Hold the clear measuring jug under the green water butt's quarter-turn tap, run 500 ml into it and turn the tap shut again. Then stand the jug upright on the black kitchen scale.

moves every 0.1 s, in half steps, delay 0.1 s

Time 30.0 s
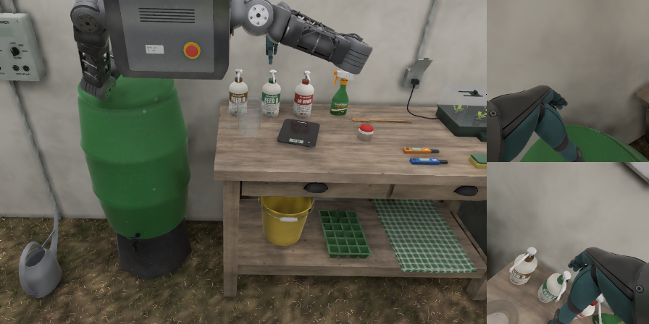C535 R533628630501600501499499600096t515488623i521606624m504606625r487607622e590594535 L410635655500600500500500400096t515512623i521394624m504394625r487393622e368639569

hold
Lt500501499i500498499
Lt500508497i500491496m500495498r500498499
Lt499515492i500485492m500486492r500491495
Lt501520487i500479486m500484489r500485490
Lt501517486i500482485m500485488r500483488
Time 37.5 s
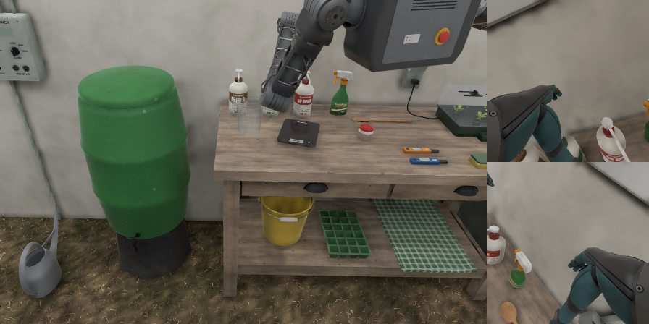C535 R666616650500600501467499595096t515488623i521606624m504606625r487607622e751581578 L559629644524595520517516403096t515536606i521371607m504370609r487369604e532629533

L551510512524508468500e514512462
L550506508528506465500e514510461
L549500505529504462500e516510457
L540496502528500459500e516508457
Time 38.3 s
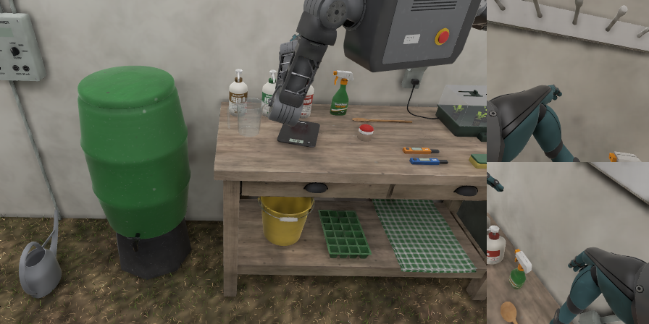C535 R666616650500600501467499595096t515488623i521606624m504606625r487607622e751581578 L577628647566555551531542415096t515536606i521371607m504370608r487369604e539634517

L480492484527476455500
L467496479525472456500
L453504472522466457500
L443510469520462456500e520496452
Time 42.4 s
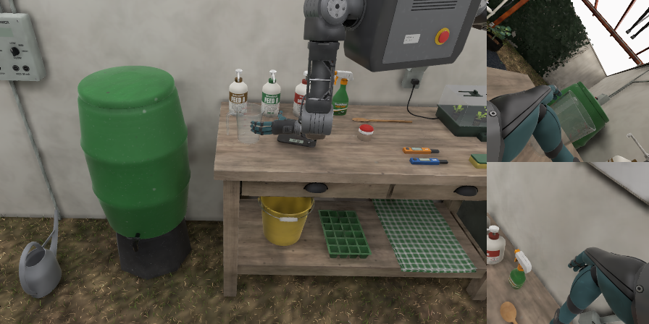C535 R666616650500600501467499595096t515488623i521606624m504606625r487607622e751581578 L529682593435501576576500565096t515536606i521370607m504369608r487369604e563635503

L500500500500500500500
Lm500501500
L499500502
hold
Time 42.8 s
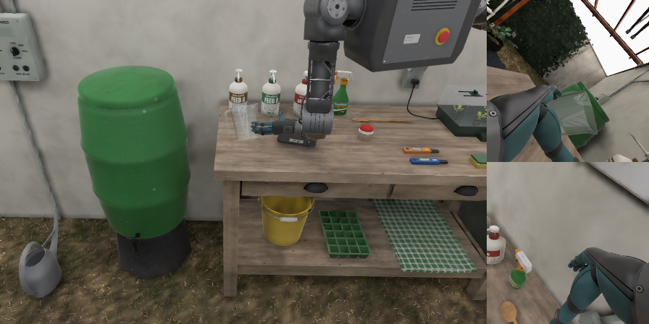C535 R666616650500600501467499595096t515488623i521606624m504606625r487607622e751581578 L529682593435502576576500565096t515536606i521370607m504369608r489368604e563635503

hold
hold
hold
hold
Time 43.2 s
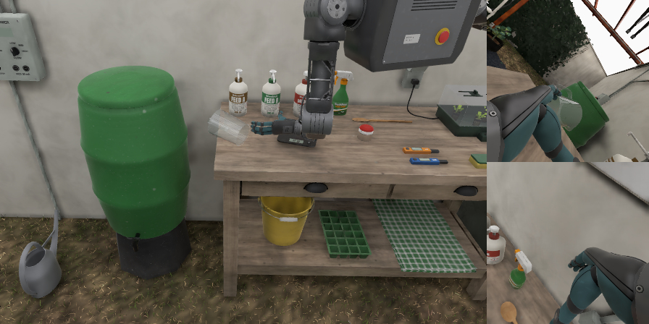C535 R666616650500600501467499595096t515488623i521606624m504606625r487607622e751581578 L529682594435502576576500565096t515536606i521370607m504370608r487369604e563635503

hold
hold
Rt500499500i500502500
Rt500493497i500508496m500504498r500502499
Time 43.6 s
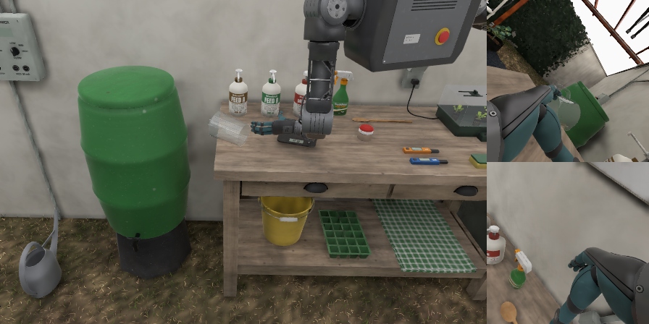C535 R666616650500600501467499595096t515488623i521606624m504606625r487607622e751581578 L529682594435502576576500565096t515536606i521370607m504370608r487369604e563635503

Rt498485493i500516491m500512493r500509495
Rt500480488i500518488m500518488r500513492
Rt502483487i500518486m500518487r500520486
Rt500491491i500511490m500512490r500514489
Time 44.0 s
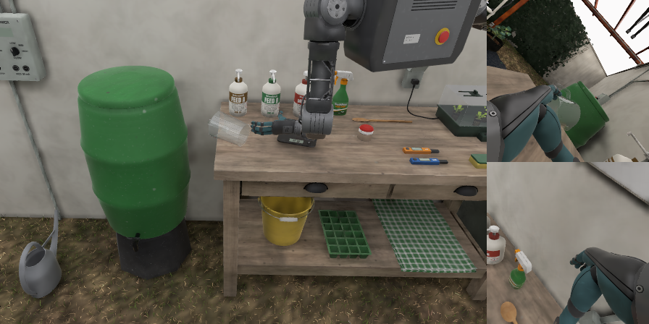C535 R666616650500600501467499595096t514474617i521619618m504618619r487615617e751581578 L529682594435502576576500565096t515536606i521370607m504370608r487369604e563635503

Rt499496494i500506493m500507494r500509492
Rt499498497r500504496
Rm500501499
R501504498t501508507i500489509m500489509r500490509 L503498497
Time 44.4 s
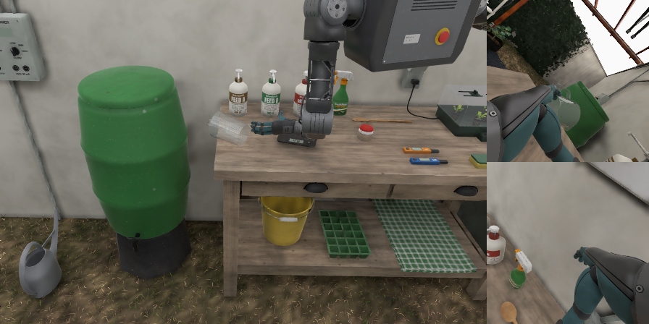C535 R666616650500600501467499595096t514464606i521629607m504630608r487630605e751581578 L529682594435502576576500565096t515536606i521370607m504370608r487369604e563635503

R503508499498500499500t501509509i500498502m500499501r500494505 L506496494
R506522494494502500500t500509506i500496503m500497501r500495504 L515492482
R514536492490504498500t500501501i500496504m500495504r500496503 L525484471
R517552487485504499500t500500499i500496503m500495504 L535478457500502500500
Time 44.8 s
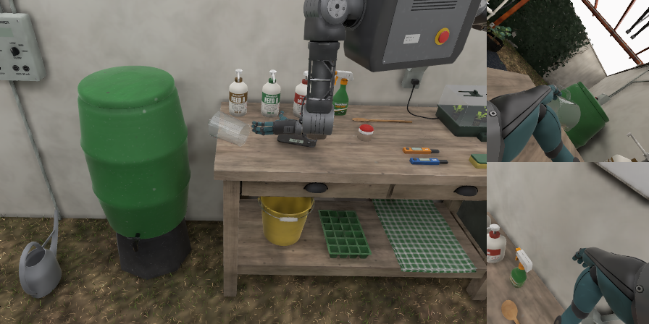C535 R667618650501600499468501595096t515472614i521625611m504627611r487624611e751581578 L530681592435502576576500565096t515536606i521370607m504370608r487369604e563635502

R520562486485504499500t500499500i500495504m500496504 L543472452500508500500
R521566484484504498500t500501501m500497502 L550468450500516500500e490482433
R521566484484506498500 L555466450500524500500e477476428
R522566487484506498500t500502501 L556464452502530501500
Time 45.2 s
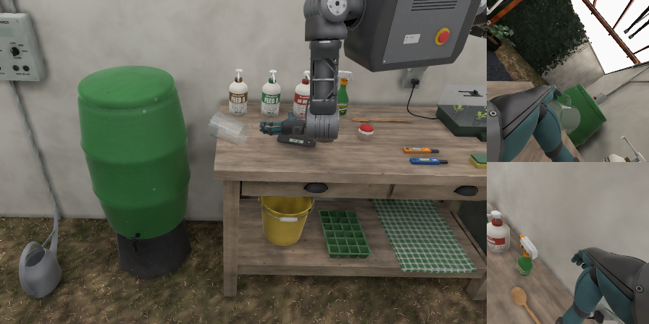C535 R671630647501599488471512595096t515472614i521619616m504621616r487620614e750585574 L539676583439502580580499561096t515536606i521370607m504370608r487369604e564632490

R523568485484504498500t500505502i500496502m500498501 L558462453502534501500
R523568485482504498500t500514506i500490504m500494502 L559462454500536500500
R520566486484506498500t500500501i500501499m500501500 L559462454499538502500
R520566486484506498500t500496499e497506501 L559460455501538503500
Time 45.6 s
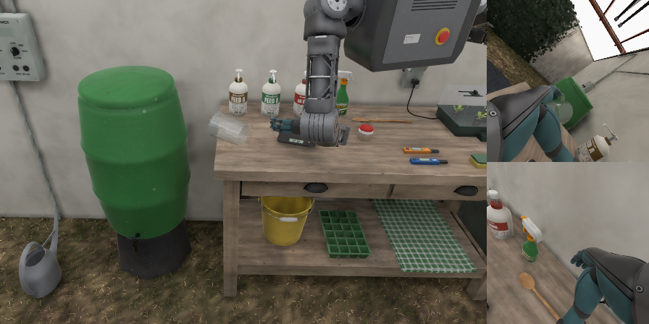C535 R676644643502597476475524594096t515479617i521614619m504617618r487620614e750586572 L552668574460503591591499540096t515536606i521370607m504370608r487369604e558625475

R521566484484504498500m500503499 L557462455502536501500
R523566485484504498500 L559462455502536501500
R521566484484506498500 L559462455502536501500
R520564486484504498500 L554464456500536500500
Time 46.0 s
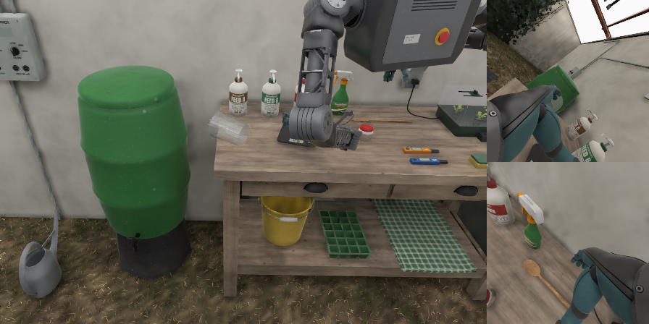C535 R680658640502593464478536591096t515475616i521618616m504619618r487620614e749588572 L566660565485502599599500515096t515536606i521370607m504370608r487369604e548617464

R517558487486504497500 L550466463500532500500e453470483
R514544490488504498500 L538474471502524501500
R508528495 L524484481502516501500
R505514498 L514492492
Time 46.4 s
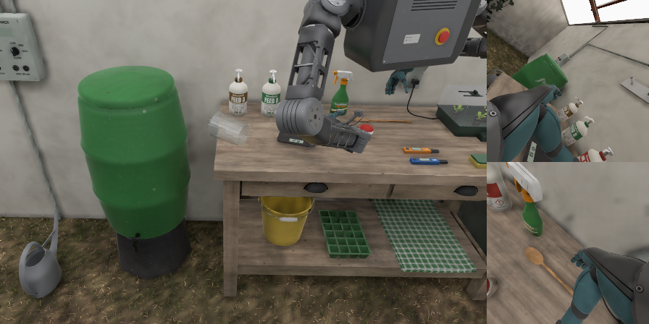C535 R684670637502589454482546587096t515475616i521618616m504619618r487620614e747593572 L577653557508502600600500492096t515536606i521370607m504370608r487369604e540611460

R503506499500500500500 L505496498500504500500
hold
hold
hold
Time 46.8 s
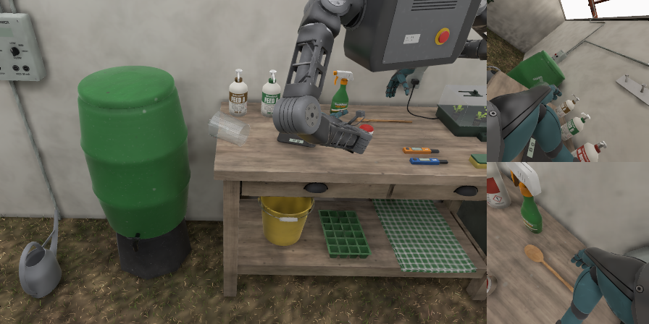C535 R685672636502588453482546587096t515475616i521618616m504619618r487620614e747594572 L579652556512502599599500488096t515536606i521370607m504370608r487369604e538610459

B500502499
B502506496
B504512491
L497500501 B506519486
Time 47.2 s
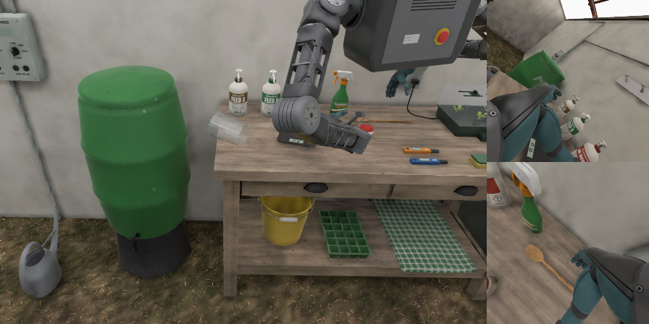C535 R684671636501588453483546587096t515475616i521618616m504619618r487620614e745593570 L578652556513502599599500487096t515536606i521370607m504370608r487369604e535610460

B508526481
B510532476
B512539472
B513545468
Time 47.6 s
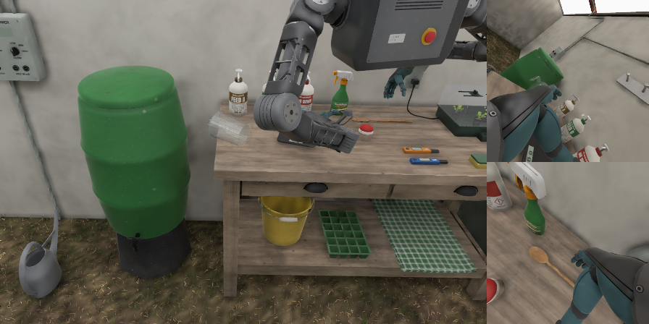C535 R679671632499588453487546588096t515475616i521618616m504619618r487620614e738593564 L569652558517502598598500483096t515536606i521370607m504370608r487369604e523610464

B513550465
B512555462
B512560459
B511565456
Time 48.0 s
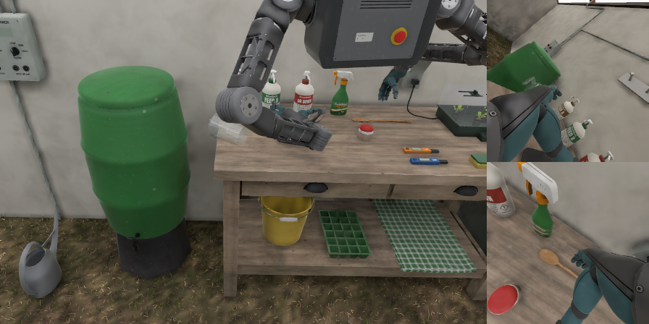C535 R669671625494588454496546589096t515475616i521618616m504619618r487620614e720593552 L552652562527502596596500473096t515536606i521370607m504370608r487369604e496610473

B510569453
B508572452
B505574451
B502575451
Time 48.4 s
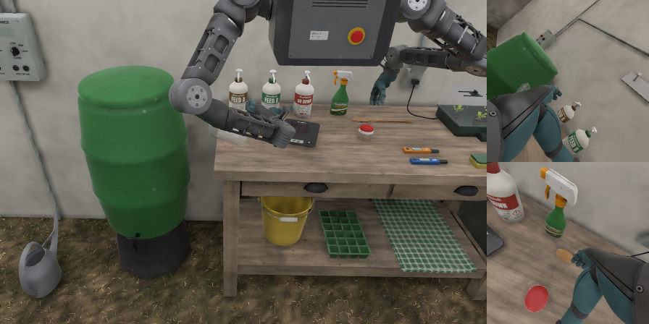C535 R652671614488588455508546588096t515475616i521618616m504619618r487620614e693593534 L528652567540502592592500460096t515536606i521370607m504370608r487369604e461610486

B500575450
B498574450
B495572451
B492570453
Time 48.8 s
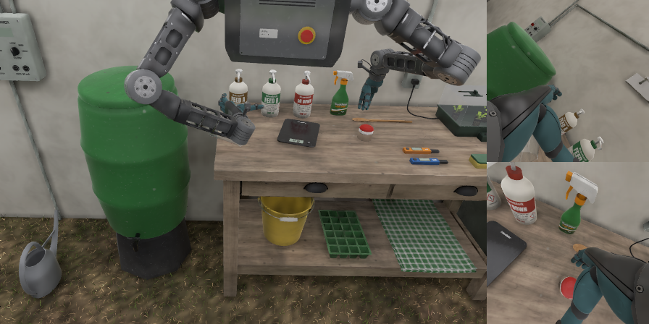C535 R633671599482588457521546586096t515475616i521618616m504619618r487620614e662593515 L503652571553502585585500447096t515536606i521370607m504370608r487369604e425610501

B490567455
B489563457
B487558460
B487552463
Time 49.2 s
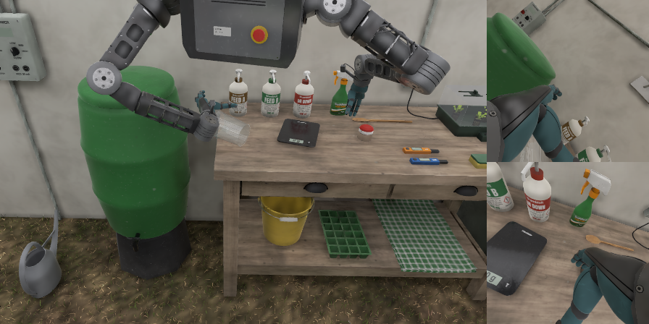C535 R613672585476588460532546583096t515475616i521618616m504619618r487620614e630593497 L480652574563502577577500437096t515536606i521370607m504370608r487369604e394610515

B487547467
B487541471
B488535475
B490528479
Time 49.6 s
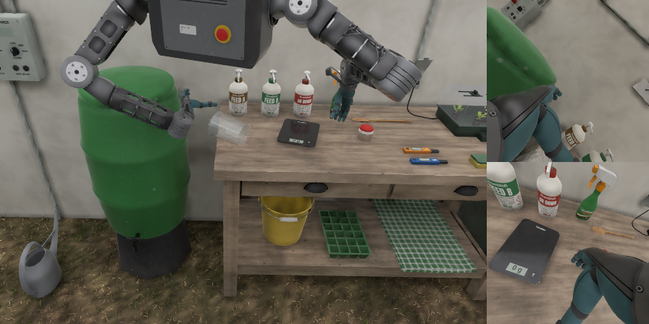C535 R597671573472588462540546579096t515475616i521618616m504619618r487620614e606593484 L464652576571502571571500429096t515536606i521370607m504370608r487369604e372610525

B492522483
B494515488
B496509493
hold
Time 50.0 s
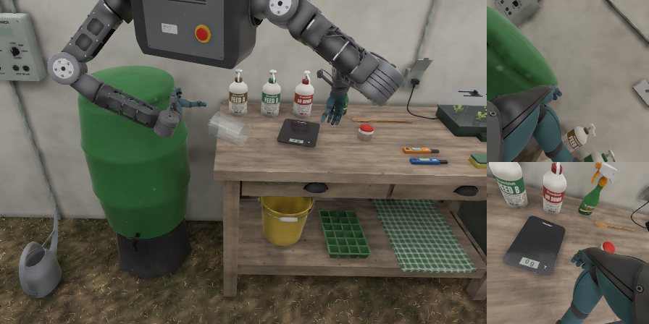C535 R589672567470588464544546577096t515475616i521618616m504619618r487620614e593593478 L456652576574502567567500426096t515536606i521370607m504370608r487369604e362610531

hold
hold
hold
hold
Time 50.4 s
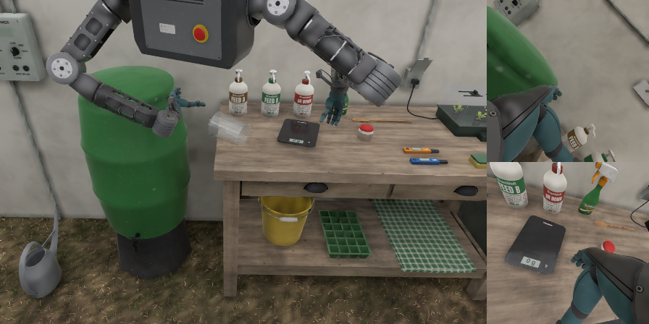C535 R588671567470588464545546577096t515475616i521618616m504619618r487620614e592593477 L456652576575502566566500425096t515536606i521370607m504370608r487369604e361610532

hold
R492500504
R479498510
R455496520
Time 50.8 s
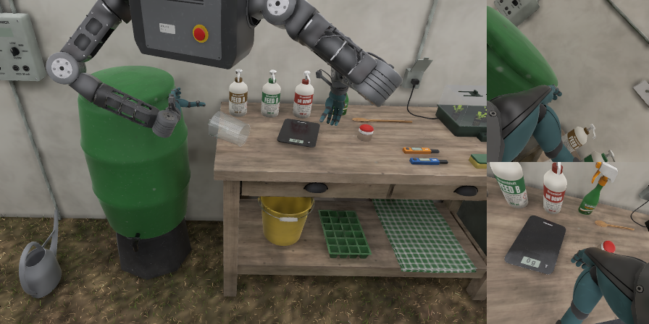C535 R588671567470588464545546577096t515475616i521618616m504619618r487620614e592594477 L456652576575502566566500425096t515536606i521370607m504370608r487369604e361610532

R432496529
R414494537
R404492542
R400492542
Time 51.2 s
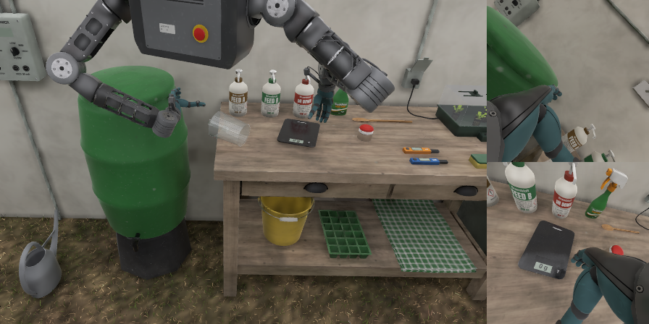C535 R575671572470588464545546576096t515475616i521618616m504619618r487620614e589601481 L456652576575502567567500425096t515536606i521370607m504370608r487369604e361610531

R400492542
R401492543
R401492545
R401494543
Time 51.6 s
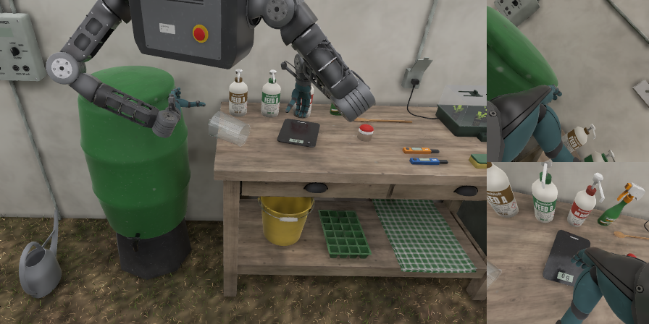C535 R554669581470588464545546576096t515475616i521618616m504619618r487620614e582613491 L456652576575502567567500425096t515536606i521370607m504370608r487369604e361610531

R401494543
R402492541
R400492542
R400492542
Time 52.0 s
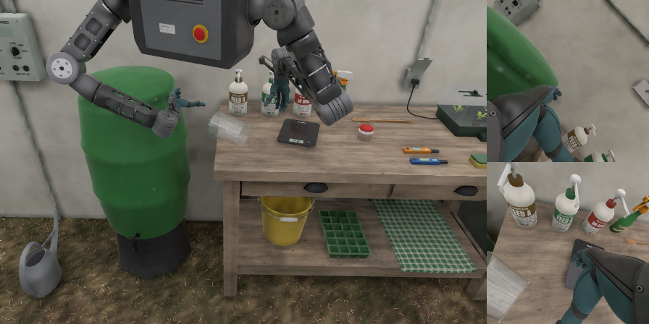C535 R533668590470588464545547576096t515475616i521618616m504619618r487620614e571624504 L456652576575502567567500425096t515536606i521370607m504370608r487369604e361610531

R402492541
R405494540
R408498537
R420510526
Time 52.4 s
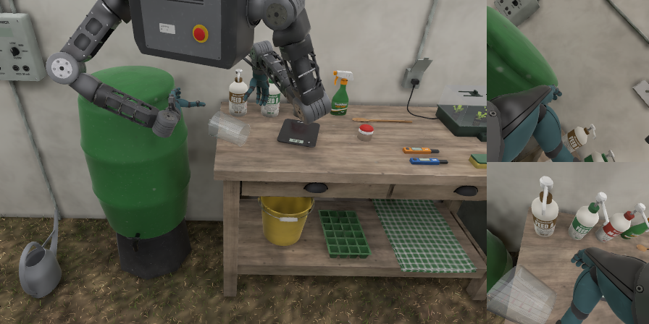C535 R513666598470588463545547576096t515475616i521618616m504619618r487620614e558630518 L456652576575502567567500425096t515536606i521370607m504370608r487369604e361610531

R436522511
R458540493
R470550483
R478552479
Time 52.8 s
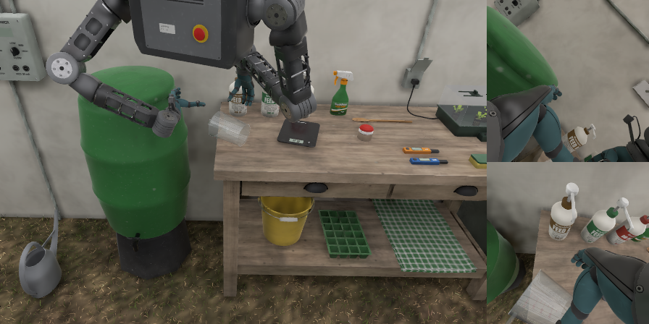C535 R499671601470588463545547576096t515475616i521618616m504619618r487620614e549633523 L456652576575502567567500425096t515536606i521370607m504370608r487369604e361610531

R483546481e500502483
R490534486
R496520492
R497508497
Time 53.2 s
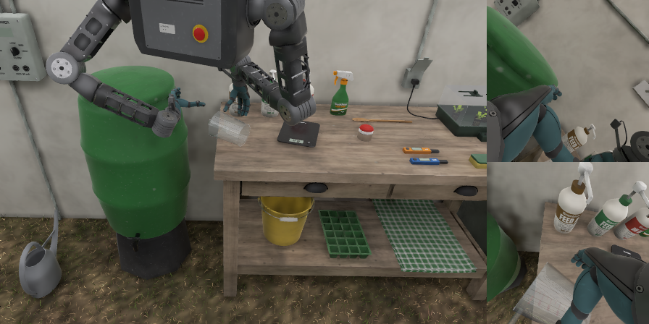C535 R495680597470588463545547576096t515475616i521618616m504619618r487620614e548633519 L456652576575502566566500425096t515536606i521370607m504370608r487369604e361610532

hold
hold
R498502499
R499506497
R496514494
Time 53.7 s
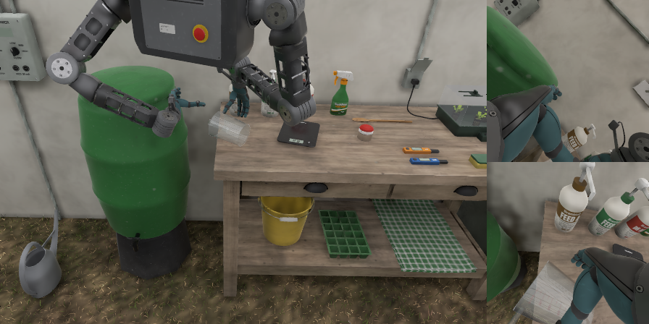C535 R495681597470588463545547576096t515475616i521618616m504619618r487620614e548633519 L456652576575502566566500425096t515536606i521370607m504370608r487369604e361610532

R494520494
R493526491
R491526490
R491526490
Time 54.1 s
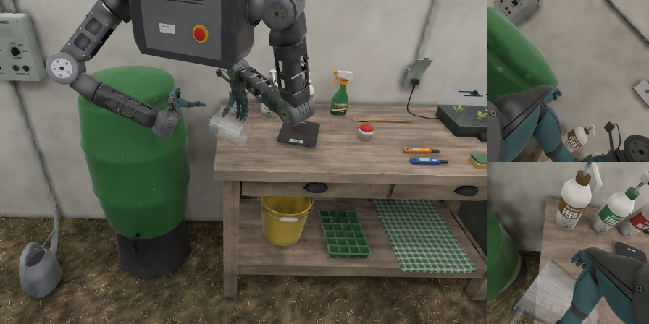C535 R494685595470588463545547576096t515475616i521618616m504619618r487620614e547634518 L456652576575502566566500425096t515536606i521370607m504370608r487369604e361610532

R491526490
R491526490
R491524488
R491522490
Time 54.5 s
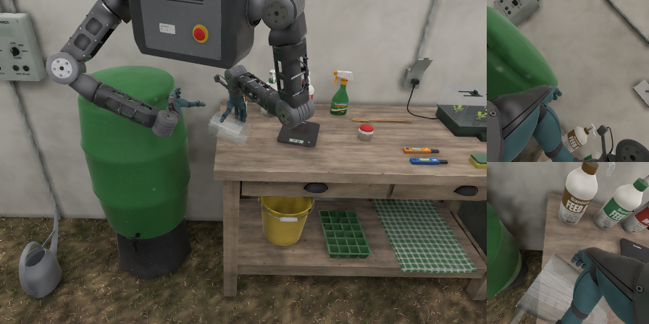C535 R492691593470588463544547576096t515475616i521618616m504619618r487620614e546634516 L456652576575502566566500425096t515536606i521370607m504370608r487369604e361610532

R492520493
R496514494
R499508497
hold
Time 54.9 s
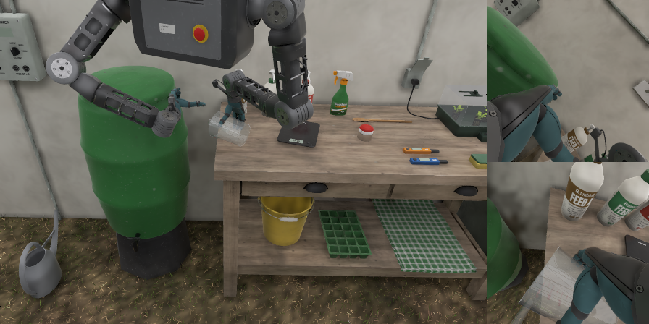C535 R490695592470588463544547576096t515475616i521618616m504619618r487620614e545634515 L456652576575502566566500425096t515536606i521370607m504370608r487369604e361610531

hold
hold
Rt500506503i500496503m500495503r500494504
hold
Ri500496503m500495503r500494504
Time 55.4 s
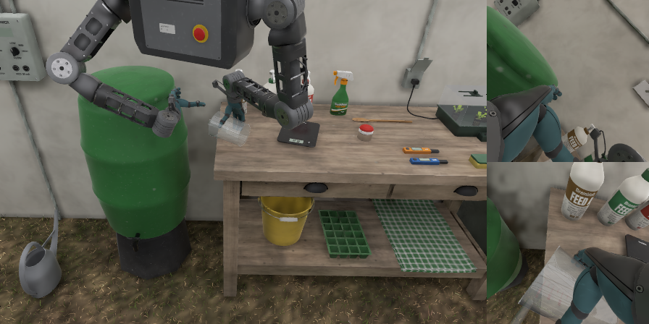C535 R490695591470588463545547576096t515478618i521617617m504616619r487617616e545634515 L456652576575502566566500425096t515536606i521370607m504370608r487369604e361610532

Ri500501499m500496503r500494503
Rm500496503r500494503
Rt500501501m500495503r500494503
Rt500496498m500494503r500495502
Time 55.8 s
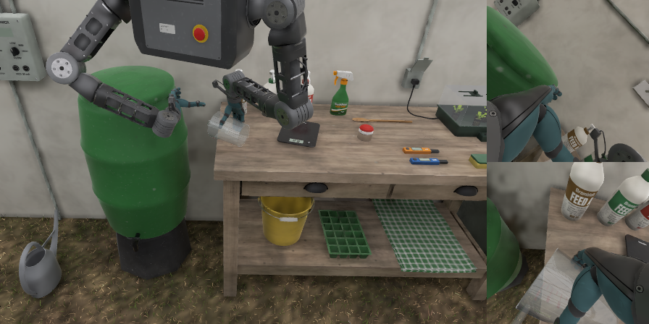C535 R490695592470588463545547576096t515481619i521617617m504612623r488609620e545634515 L456652576575502566566500425096t515536606i521370607m504370608r487369604e361610532

Ri500501500m500494502r500495501
Rt500508502i500497501m500498500r500502499
Rt500518506i500493503m500497500
Rt500524506i500489504m500495500
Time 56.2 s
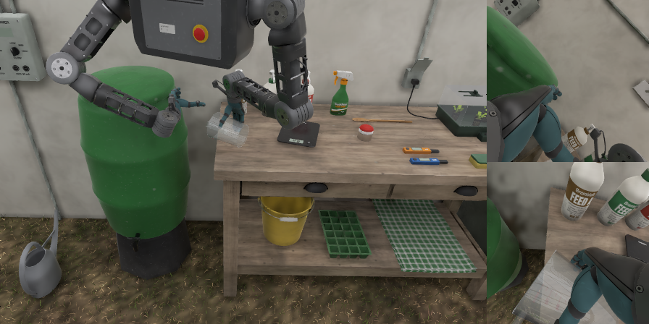C535 R490695591470588463544547576096t515481619i521616618m504608624r488607621e545634515 L456652576575502566566500425096t515536606i521370607m504370608r487369604e361610532

R500502500t500520505m500492501
Ri500494502m500490501r500499501
hold
hold
Rm501489502
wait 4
R502500501
R502492501
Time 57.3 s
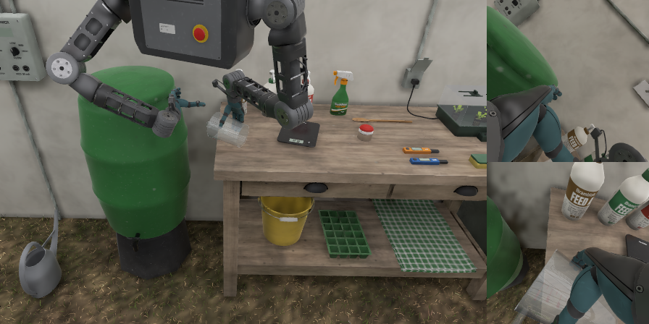C535 R490695591469588463544548576096t515484621i521610620m504609624r488608621e545634515 L456652576575502566566500425096t515536606i521370607m504370608r487369604e361610532

R502476501
R500460500t499515503i499492503m500486502r500497501
R500446500
R502442501e507498509
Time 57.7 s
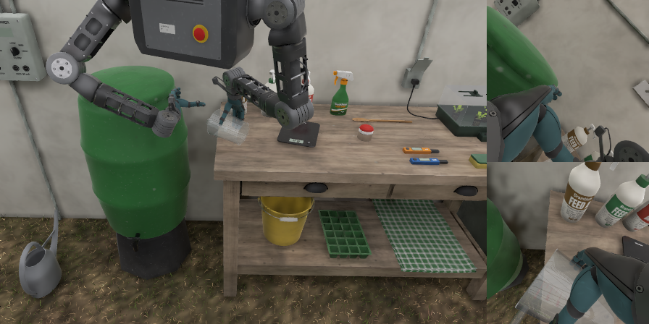C535 R490690591470588463544547576096t516486622i521611620m504610624r487608621e546634514 L456652576575502566566500425096t515536606i521370607m504370608r487369604e361610532

R503444499501500503500t498514502e513496505
R504452495502498507500
R509468486505494517500
R513482481506490525500t497513502i500492502m501485501
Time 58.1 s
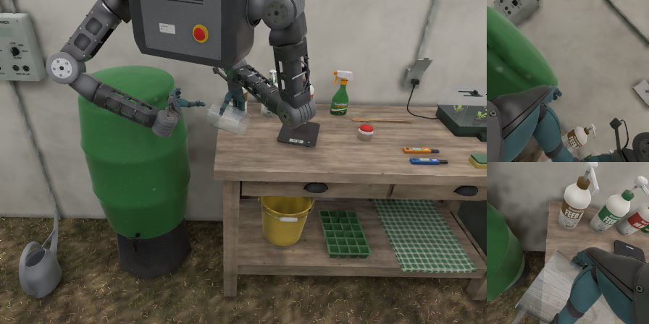C535 R490679591468588464543547577096t516486622i520611620m503610624r487608622e548634514 L456652576575502566566500425096t515536606i521370607m504370608r487369604e361610532

R518492475508490531500
R518496475509490535500
R518500473510488538500
R518502473510488536500t496512502m501484502r501497501
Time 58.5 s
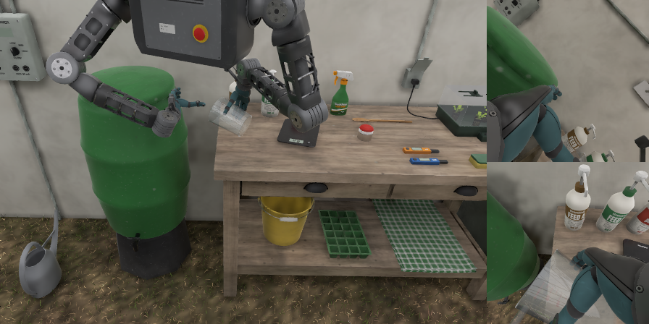C535 R493676586453581466527550582096t516486622i521611620m503610624r487608621e556631504 L456652576575502566566500425096t515536606i521370607m504370608r487369604e361610532

R518500473510488536500
R518502473510490536500
R518502473510490538500
R517502472510488538500
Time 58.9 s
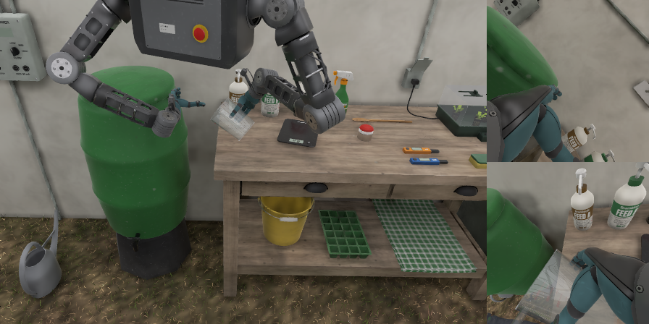C535 R496676581436569467507548588096t514486621i521611620m504610624r488608622e566625493 L456652576575502566566500425096t515536606i521370607m504370608r487369604e361610532

R518500475510488536500
R518500475510490536500t499513502r500496501
R518502473510490538500
R517502472510488538500
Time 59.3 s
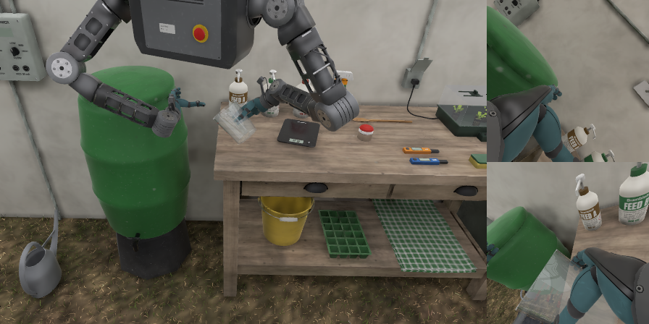C535 R499676575423553466488540591096t514486621i521610620m504610624r488608622e573619488 L456652576575502566566500425096t515536606i521370607m504370608r487369604e361610532

R515502476510488538500
R513500475510488536500
R513500475510488536500t500513502m501484502
R513500475512488538500
